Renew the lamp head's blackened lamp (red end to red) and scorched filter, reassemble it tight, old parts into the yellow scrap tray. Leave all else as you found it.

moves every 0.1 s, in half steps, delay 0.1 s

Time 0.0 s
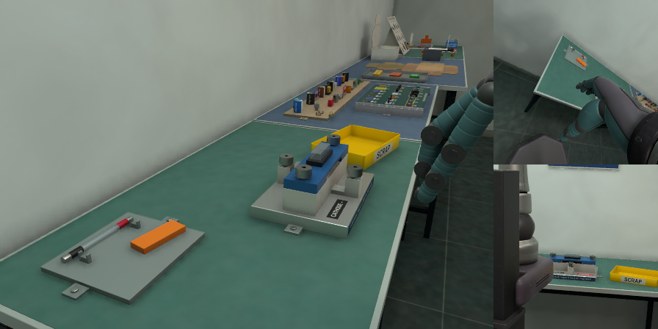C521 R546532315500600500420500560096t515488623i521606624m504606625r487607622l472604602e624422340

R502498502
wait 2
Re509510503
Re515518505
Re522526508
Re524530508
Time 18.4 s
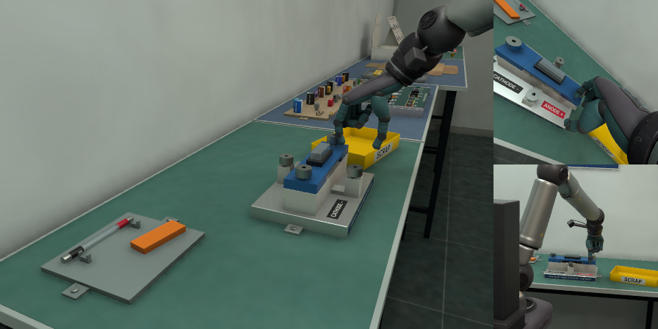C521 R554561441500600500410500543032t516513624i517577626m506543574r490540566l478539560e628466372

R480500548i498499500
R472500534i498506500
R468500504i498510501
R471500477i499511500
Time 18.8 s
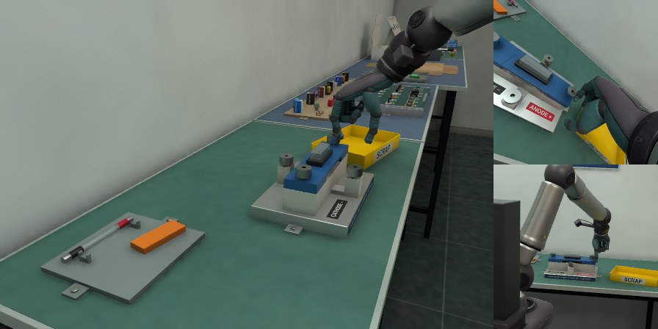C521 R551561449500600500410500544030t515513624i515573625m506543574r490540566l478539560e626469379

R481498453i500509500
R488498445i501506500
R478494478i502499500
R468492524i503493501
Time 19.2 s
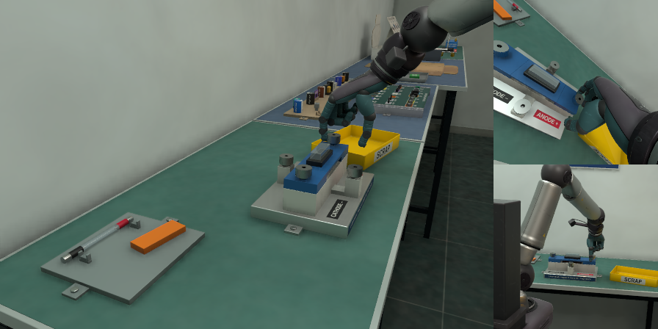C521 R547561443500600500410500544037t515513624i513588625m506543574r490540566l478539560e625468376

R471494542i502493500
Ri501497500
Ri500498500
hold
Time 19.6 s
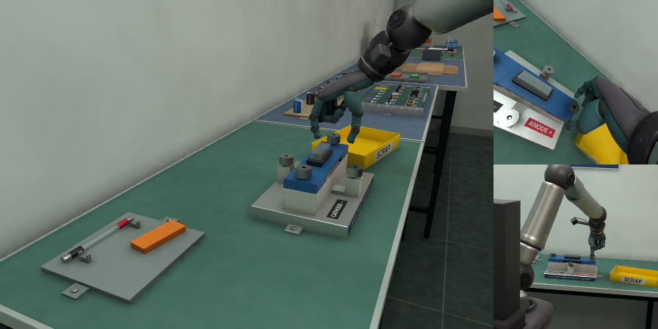C521 R543560448500600500410500544033t515513624i516580625m506543574r490540566l478539560e622470380

hold
hold
hold
R526502473
R548504451
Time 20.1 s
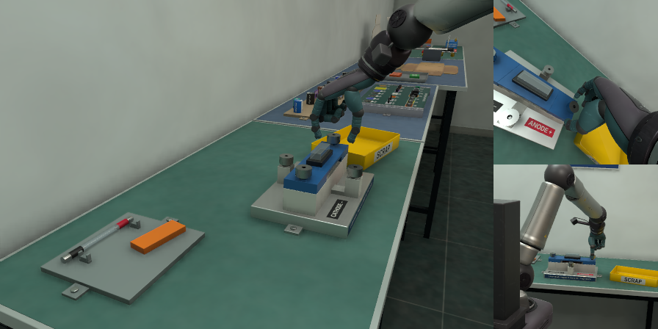C521 R543560448500600500410500544033t515513624i515580625m506543574r490540566l478539560e622470379

R559504447
R554502462
R546502494i499491500
R534500522i499491500
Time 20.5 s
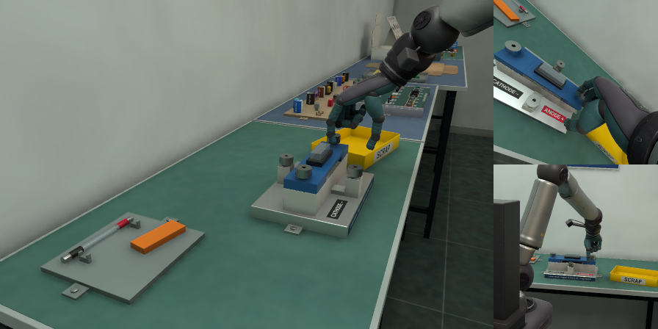C521 R553561440500600500410500543034t516513624i516582626m506543574r490540566l478539560e628466372

R514498544i498495500
R495498552
R480500546i498503500
R465500533i499507500
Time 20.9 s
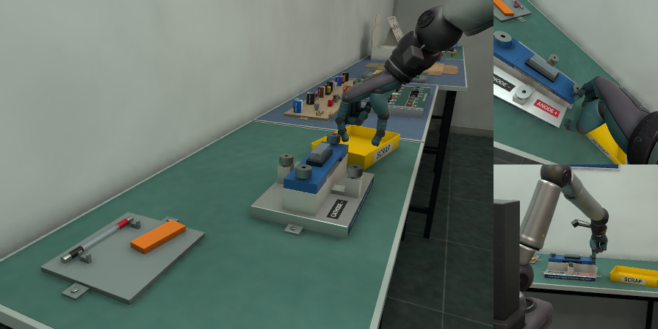C521 R554561447500600500410500544029t515513624i515572625m506543574r490540566l478539560e628468377

R445496510i499509500
R436492493i500506500
R451492488i500504500
Ri501501500
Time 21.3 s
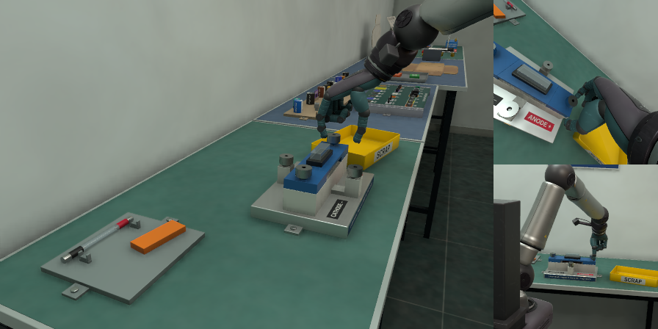C521 R544560448500600500410500543034t515513624i514581625m506543574r490540566l478539560e623470379

R496498499i501499500
hold
hold
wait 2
R502502498500530500500t500512500i500488500
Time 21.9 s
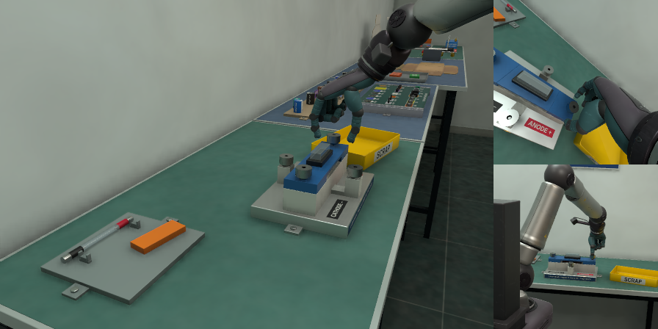C521 R543560448500600500410500544034t515513624i515581625m506543574r490540566l478539560e622470379

R502504498500560500500t500506500i500494500r500500499
R499502496500582500500t500507500i500495500r500499500
R500498498500586500500t500503500i500496500
R500496500500586500500
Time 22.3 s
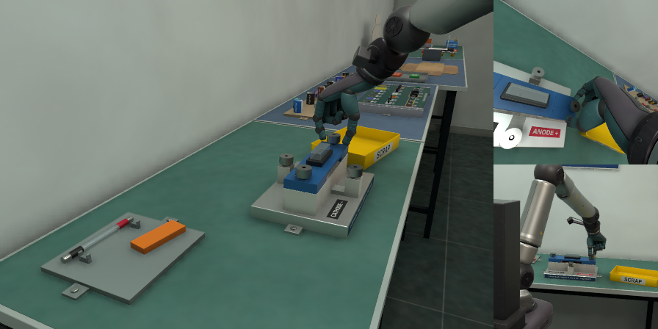C521 R543561448501600499435501576022t516521624i515573625m506543574r490540566l478539560e613467369

R502496500502588500500t500503500
R502496500502594500500t500506499i501493499r500501499
R502494502504602499500t499500500i500499500r500501500
R500494502504610499500t500508498i501491498m500500499r500501499l500500499
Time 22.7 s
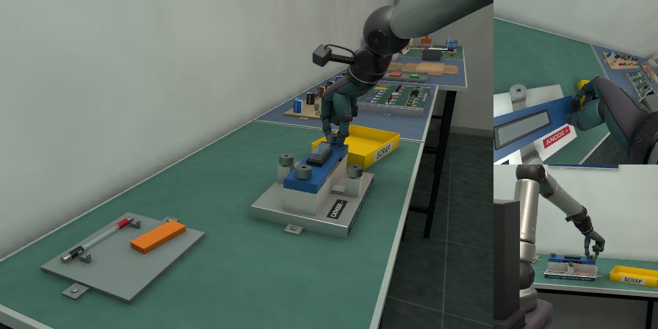C521 R543561448500600498477502597015t516525624i516568625m506543574r490540566l478539560e602468360

R502494502504616497500t499499500i499501500m500500501r500500501l501500500
R502496500502620498500e397564494
R502498498502612500500t500497501i499504501m500500501
R500500498500576500500
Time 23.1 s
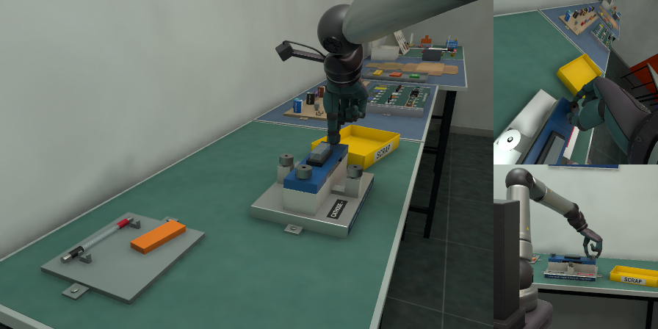C521 R543560448500600500545500589015t515526624i515568625m506543574r490540566l479539560e584476354

R502500498500538500500
hold
Ri500499500
hold
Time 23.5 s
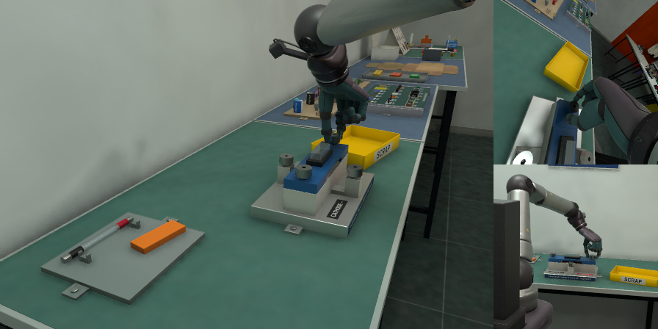C521 R543560448500600500565500576016t515525624i515569626m506543574r490540567l479539560e577482356

hold
hold
R502500502
hold
hold
R502498502
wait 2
Rt500501500i500497500
Rt500505500i500494500
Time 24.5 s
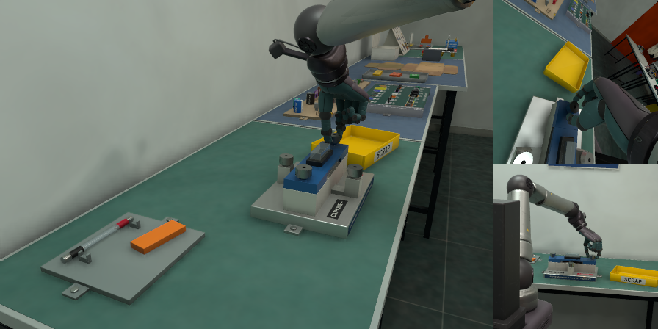C521 R543561448500600500565500576016t515525624i515568626m506543574r490540567l479539560e577482356

Ri500493500
Rt500505500i501493500
Rt500504499i501493498r500500499
Rt501512496i502486495m500500497r500500497l500500498
Rt502519494i503480492l500500497
Rt502520493i504479492m500500497r500500497
